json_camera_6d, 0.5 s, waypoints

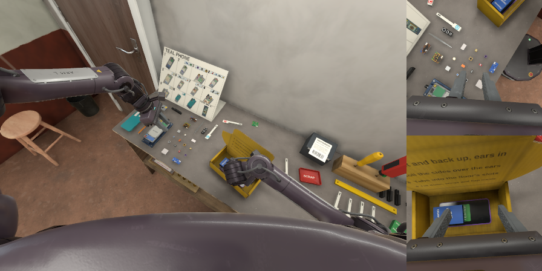R 172 152 708, 34 17 92, 71 59 -38, 87. L -164 -44 719, 42 52 74, -9 84 -54, 29. Base. Head 0 57. Camera 1580, 0 -54 -84
{"right": {"position": [0.172, 0.152, 0.708], "rotation": [0.611, -0.787, -0.083, 0.712, 0.593, -0.376], "gripper": 0.087}, "left": {"position": [-0.164, -0.044, 0.719], "rotation": [0.902, -0.164, -0.400, -0.086, 0.839, -0.537], "gripper": 0.029}, "base": [0.000, 0.000, 0.000], "head": [0.000, 1.000]}

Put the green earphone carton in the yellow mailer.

{"right": {"position": [0.335, 0.251, 0.633], "rotation": [0.635, -0.768, -0.084, 0.688, 0.611, -0.391], "gripper": 0.087}, "left": {"position": [-0.163, -0.044, 0.719], "rotation": [0.903, -0.163, -0.398, -0.086, 0.839, -0.538], "gripper": 0.029}, "base": [0.000, 0.000, 0.000], "head": [0.002, 1.000]}
